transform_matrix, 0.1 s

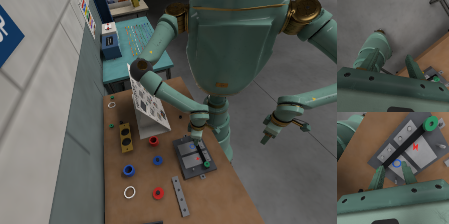R 381 -90 91, 1 0 -100, 100 -5 1, 41. L 337 225 142, -1 0 -100, 84 -54 0, 66. Base. Camera 802 -66 806, -61 -23 -76, -24 97 -10
right matrix: 0.047 0.999 0.010 0.381 0.999 -0.047 -0.003 -0.090 -0.002 0.010 -1.000 0.091; gripper: 0.041
left matrix: 0.538 0.843 -0.005 0.337 0.843 -0.538 -0.002 0.225 -0.004 -0.004 -1.000 0.142; gripper: 0.066
base: 0.000 0.000 0.000

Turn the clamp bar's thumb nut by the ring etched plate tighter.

right matrix: -0.355 0.935 0.005 0.357 0.935 0.355 -0.006 -0.104 -0.007 0.002 -1.000 0.090
left matrix: 0.538 0.843 -0.005 0.337 0.843 -0.538 -0.001 0.225 -0.004 -0.004 -1.000 0.142
